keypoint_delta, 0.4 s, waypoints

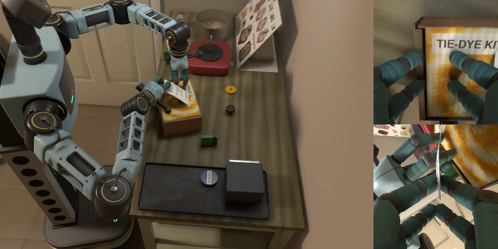R -82 876 898, 35 37 86, -51 85 -15, 0, tips 19 -3 130, 19 8 131, -19 5 131, -19 -5 131. L -26 940 988, 0 100 0, 21 0 -98, 27, tips 19 22 131, 19 -21 131, -19 -22 131, -19 22 131. Base. Camera 1040, 0 78 63, 100 0 0

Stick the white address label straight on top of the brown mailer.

R504518490489446515499450519t500514493i500475485m500476486r500524485 L502483498502500497501500505t500501500i500500500m500500500r500500500 B500500500
